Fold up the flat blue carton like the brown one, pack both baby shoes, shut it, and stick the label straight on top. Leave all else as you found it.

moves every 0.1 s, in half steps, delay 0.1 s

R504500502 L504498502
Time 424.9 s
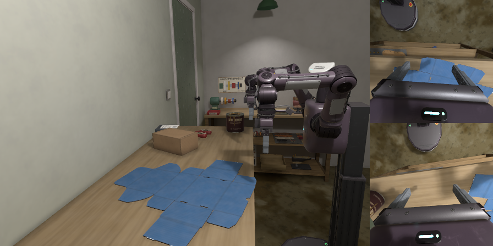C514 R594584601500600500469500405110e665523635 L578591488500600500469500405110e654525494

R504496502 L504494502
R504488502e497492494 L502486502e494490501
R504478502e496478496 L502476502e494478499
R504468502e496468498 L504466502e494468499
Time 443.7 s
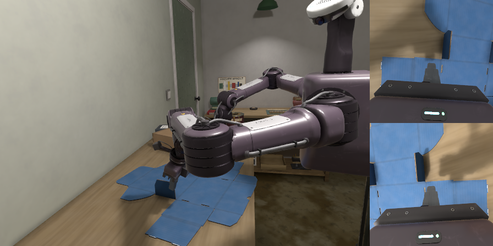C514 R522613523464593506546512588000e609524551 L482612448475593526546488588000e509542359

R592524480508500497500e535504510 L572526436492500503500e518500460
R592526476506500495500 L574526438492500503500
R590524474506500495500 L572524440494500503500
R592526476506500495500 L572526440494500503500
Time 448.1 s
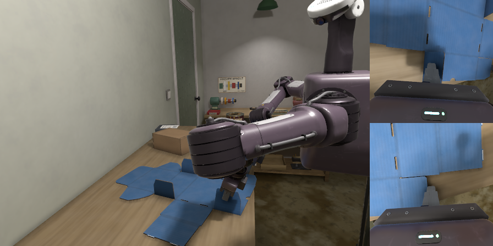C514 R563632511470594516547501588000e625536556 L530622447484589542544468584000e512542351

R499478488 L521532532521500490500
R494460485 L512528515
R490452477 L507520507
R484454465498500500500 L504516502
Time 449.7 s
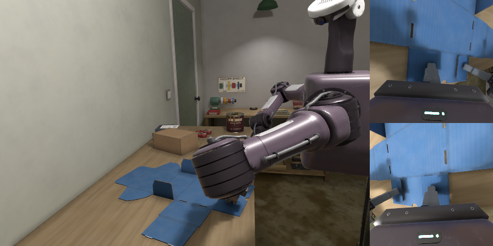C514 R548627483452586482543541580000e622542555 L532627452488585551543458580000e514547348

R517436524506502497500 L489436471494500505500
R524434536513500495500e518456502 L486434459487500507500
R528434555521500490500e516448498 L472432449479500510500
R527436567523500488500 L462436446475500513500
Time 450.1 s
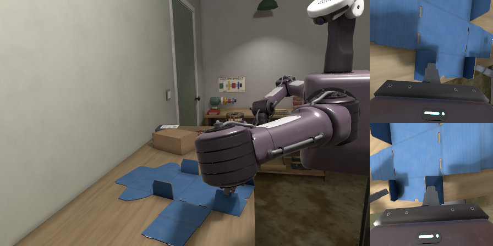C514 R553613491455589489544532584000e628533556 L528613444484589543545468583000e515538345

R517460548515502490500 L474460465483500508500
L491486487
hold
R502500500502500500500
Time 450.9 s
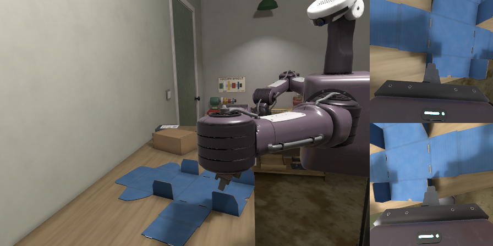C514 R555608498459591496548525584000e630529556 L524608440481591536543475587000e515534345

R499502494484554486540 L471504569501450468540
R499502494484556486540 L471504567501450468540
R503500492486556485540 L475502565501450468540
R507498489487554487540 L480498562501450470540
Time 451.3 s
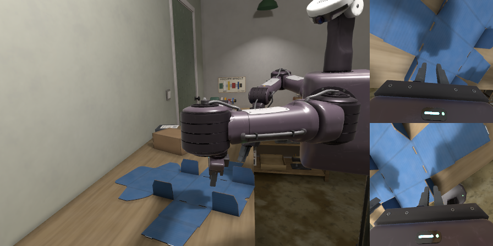C514 R555608496469595500580526554018e619526554 L517609455492595530501470595032e508533362

R507498487485556488540 L480500562501448470540
R507498487485556488540e470478487 L483504564501448470540
R503498490485554488540e474472485 L492520561501450468536
R501498490484554486540e481488492 L502534558501450468500
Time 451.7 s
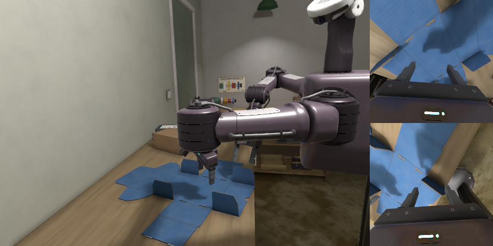C514 R556608494478598501597521513075e612524552 L513610470504596529457475587090e505536375

R503500490484556486528e483484490 L510546555501450470500
R505500487485556488500e487486491 L516552555501450470500
R505498487485554488500e491500495 L520554554501450470500
R505498487487550487500 L519548550501454472500
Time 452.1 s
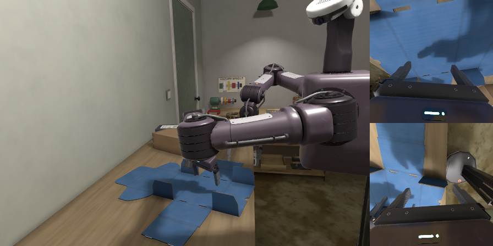C514 R556608492489599495593508464110e608520550 L516623484517593533419494559104e506548388

R503498492491530493500 L513528529500472484500
R502500496498510498500 L505508508
L502498498502500500500
L502498496
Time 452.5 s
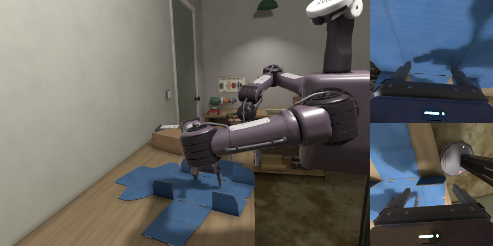C514 R556608491491599493587504451110e608521550 L517627489520591535412500548104e507552391

hold
R502498498
hold
hold
L500498498
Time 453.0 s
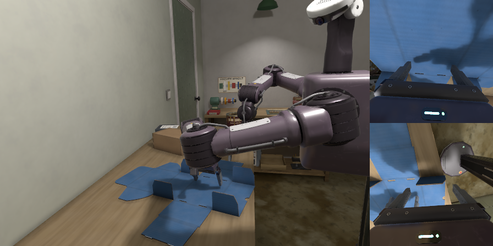C514 R556608491491599493587504451110e608521550 L517627489520591536413500549104e507552391

hold
hold
hold
R502536498 L502516498
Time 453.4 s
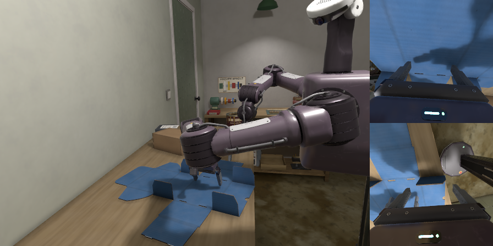C514 R556608491491599493587504451110e608521550 L517627489520591536413500549104e507552391

R502572498 L504532498
R500568500 L504532498
R498546500 L504522498e502506504
R494524503500500500500 L506526495e502506502
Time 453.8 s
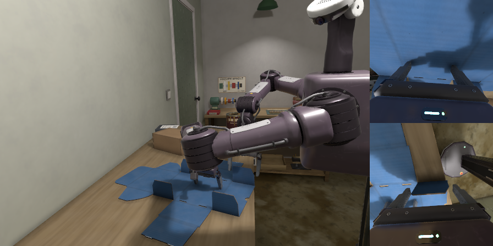C514 R556622491491599493587504451110e604528550 L517631488520591536413500549104e508553391

R489510507 L505530493
R487500509 L507532493
R491496507
R488490505
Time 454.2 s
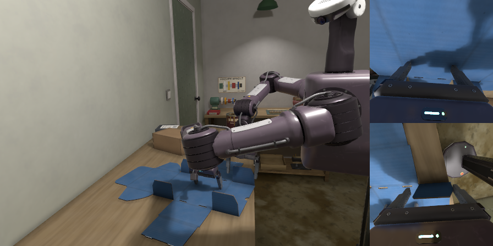C514 R554623492492599492587503451110e604529550 L517631488520591537413500549104e508553391

R487484507500500502500
R483474510503500506500e504480500
R479468512
R471462515503502506500
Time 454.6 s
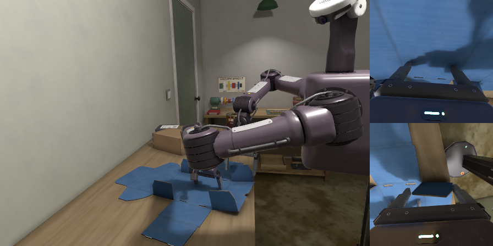C514 R552618493491599493587504452110e604525550 L517631488520591537413500549104e508553391

R466458520503502508500
R456458525505502510500
R451462529505502510500
R443468532505502512500
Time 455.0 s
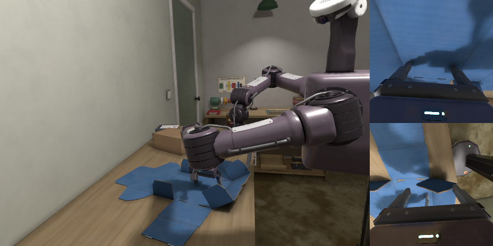C514 R544609497487599495587508451110e605522549 L517631488520591537413500549104e508553391

R439476535507502511500
R437486535507502511500e487488491
R439496535505500512500e485494490
R445508532505500510500e485502494
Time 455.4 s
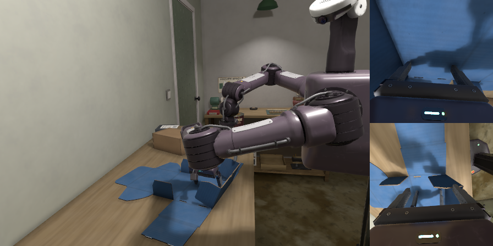C514 R533604503483598497586514451110e603519548 L517631488520591537413500549104e508553391

R457510527505502510500
R480488516
R493464509502500502500
R472466517497498494500
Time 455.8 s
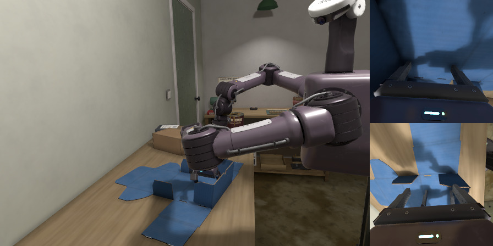C514 R526602508480598499585517451110e601519547 L517631488520591537413500549104e508553391

R445486528493498487500
R431504535492498485500
R428514538493498487500
R432520537493500489500e430508447
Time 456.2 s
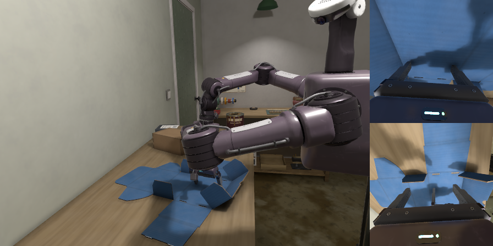C514 R514600514489599494587506451110e592518542 L517631488520591537413500549104e508553391

R435522535495500490500e425506434
R445532532497498492500e430510431
R456540525497500494500
R475526515
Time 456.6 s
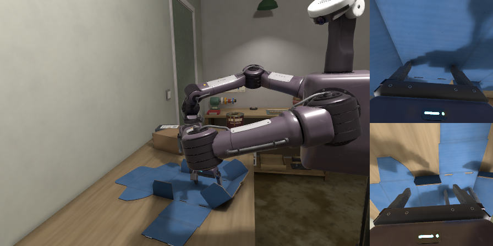C514 R499608522498599489588497452110e574521526 L517631488520591537413500549104e508553391

R495510507500500500500
R502500504
hold
R502504502
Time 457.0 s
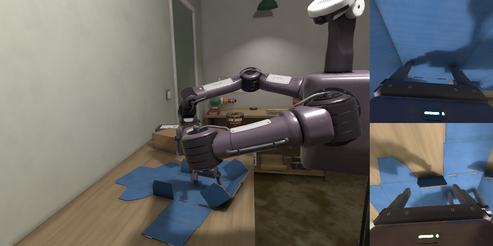C514 R498609522498599489588496452110e573522524 L517631488520591537413500549104e508553391

R502534502
R502562502
R502564500
R504546500
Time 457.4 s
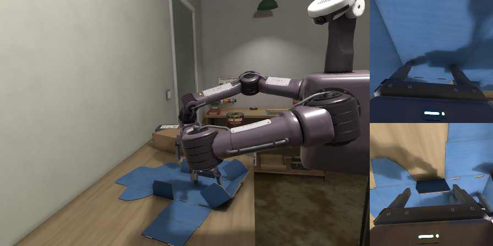C514 R498619522498599489588496452110e572528524 L517631488520591537413500549104e508553391

R512526497
R515508492
R517500492
R515496494
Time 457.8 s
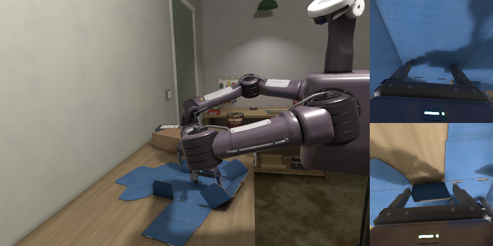C514 R500623521498599489588497452110e574529527 L517631488520591537413500549104e508553391

R517494494
R519488490498500496500
R523480490
R527474489495498492500
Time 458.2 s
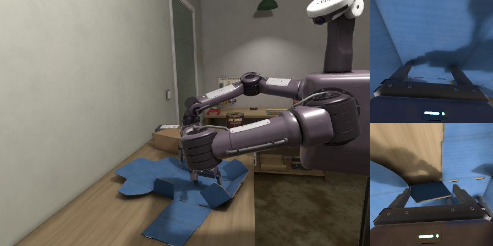C514 R502620520497599489587497452110e576528529 L517631488520591537413500549104e508553390

R535470484495498490500
R540468480495498490500
R550468477495498488500
R556470476495500488496e513476507
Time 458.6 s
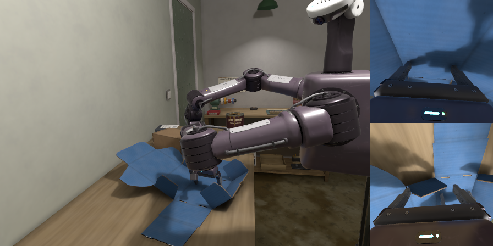C514 R508611517500599487588494453110e580522533 L517631488520591537413500549104e508553390

R559476472495500487500e515470504
R561484471495498487500e517474506
R563496469e524486516
R565506469497500494500
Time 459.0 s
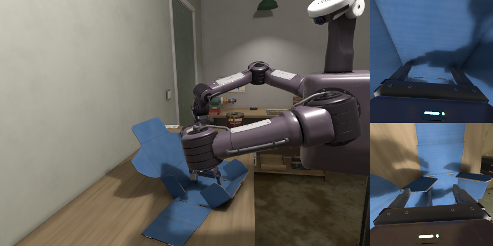C514 R519605511503599486588490453106e587515537 L517631488520591537413500549104e508553391

R563516471500500498500
R552522476500500500500
R531520487
R514514497
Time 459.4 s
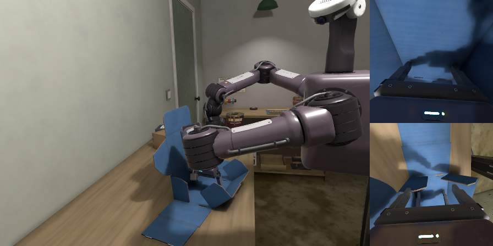C514 R528606506500599487588494453106e594516542 L517631488520591537413500549104e508553391

hold
hold
R506508503494500485497 L507496493498498502476
R506504503490498477500 L513462491498498504500
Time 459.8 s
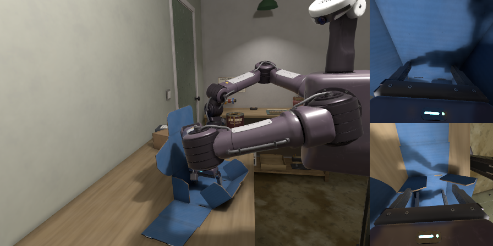C514 R528606506501599486588493453106e594516542 L517631488520591537413500548104e508553391

R506506501492500481500 L526438483505496512500
L545438469508492515500
L556446462510492517500
L556448462510492517500e498480464
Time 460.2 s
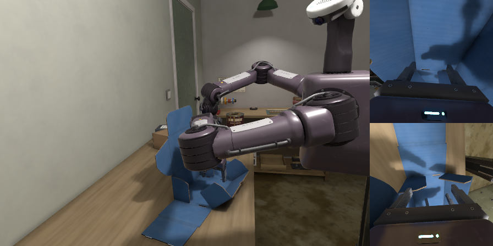C514 R528605506509598483587484454102e591516540 L526618482508591542411488544080e506550381

L556448464508492517500
R506512501497500494500 L557454466508492517500
L558470464510490519500
L560488463510490519500
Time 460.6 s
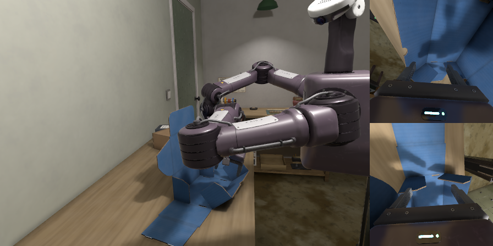C514 R528605506509598482587484454102e591516540 L537608475495588548411475537080e506546377

L549508471508492515500
L530522483505494512500
L508530497503498506500
L489530507
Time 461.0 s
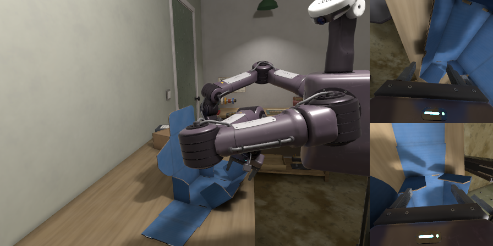C514 R528605506509598482587484454102e591516540 L546611469483584552412463530080e506548381

L475512513500500500500
L468490518e497486488
L466478520498502496500
L464478522495504490500
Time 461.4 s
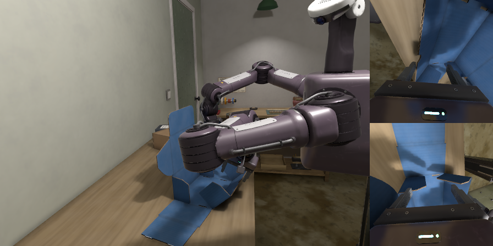C514 R528605506509598482587484454102e591516540 L539611473484584552412464531080e506547378

L462482524490508483500
L463488526488512477500
L465494526487512475500
L468498523487512475500
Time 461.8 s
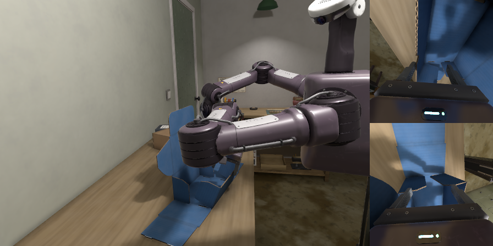C514 R528605506509598482587484454102e591516540 L531608478502590544410482540080e506545378

L474500519490510481500
L480502516495506488500
R506512501499500494503 L487502511497502492500
L491500507498502496500
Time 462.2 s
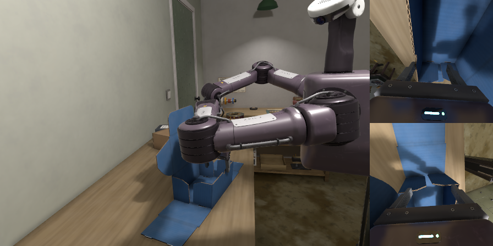C514 R528605506509598483587484454102e590516540 L526608482515591539411495546080e506545382

R508518499504502504500
R508524499507504513500
R508528499508502515500 L502502500500498500500
R508528499507502511500
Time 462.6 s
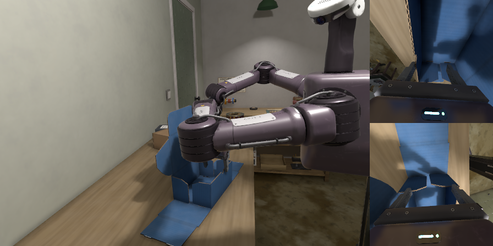C514 R528607506497599488588497452104e595517543 L526608482515591538412495547080e506544383

R506524499504502504500
hold
R506520499500500498500
hold
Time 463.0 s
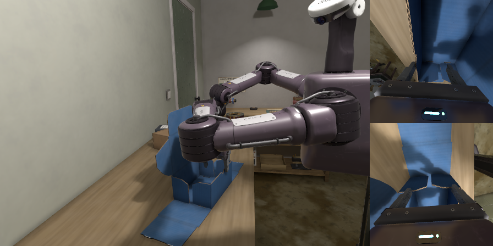C514 R528607506495599490588500452104e596517544 L526608482515591538412495547080e506544383

L500500500
L500494498
L503468490
L499444476500502502460e498460478
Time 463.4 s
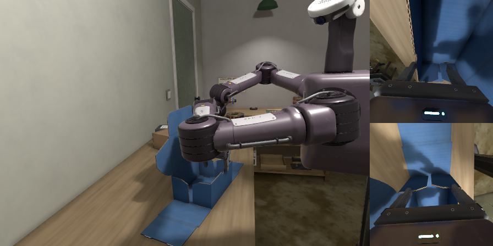C514 R528607506495599490588500452105e596517544 L526606481515591538412495546080e505543382

Re492512499 L477458450497512506460e500442460
Re491504495 L448484425495524513460e504448443
L433496417496528515460e510468439
L431498415494528515460e512468444
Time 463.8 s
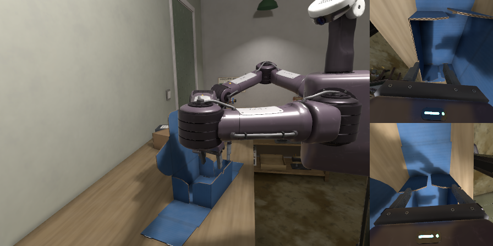C514 R529607505495599490588499452105e596516543 L516600467513593534420489559047e506533370

L431498417494528515460e514464446
L433498419494528515460e515476450
L433500417494530515500
L433504417494532517500
